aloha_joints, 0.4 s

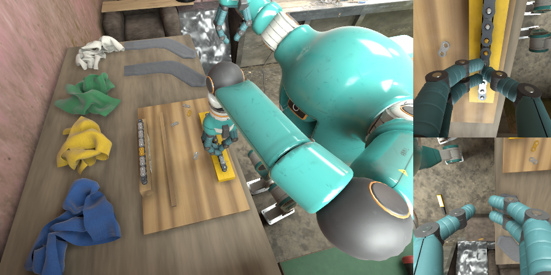R joints 154 94 -65 130 141 -110 91, 288 -232 229, 0 0 -100, 99 -17 0, 18, tips 0 -18 145, 12 17 146, -12 17 147. L joints 134 53 -79 111 -73 88 -101, 438 31 59, 0 -1 -100, -99 14 0, 0, tips 0 8 145, 12 -6 146, -12 -6 146. Torso joints 293. Base. Camera 601 334 550, -23 -57 -79, -93 38 1
[2.340, 0.917, -1.375, 1.936, -1.278, 1.536, -1.755, 0.00, 0.000, 0.008, 0.145, 0.012, -0.006, 0.146, -0.012, -0.006, 0.146, 2.685, 1.641, -1.129, 2.263, 2.467, -1.916, 1.581, 0.14, 0.000, -0.018, 0.145, 0.012, 0.017, 0.146, -0.012, 0.017, 0.147, 0.293, 0.000, 0.000, 0.000]

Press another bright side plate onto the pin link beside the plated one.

[2.312, 0.909, -1.392, 1.941, -1.306, 1.517, -1.753, 0.00, 0.000, 0.003, 0.143, 0.012, -0.003, 0.145, -0.012, -0.002, 0.144, 2.683, 1.640, -1.131, 2.258, 2.464, -1.917, 1.578, 0.14, 0.000, -0.018, 0.145, 0.012, 0.017, 0.146, -0.012, 0.017, 0.147, 0.293, 0.000, 0.000, 0.000]
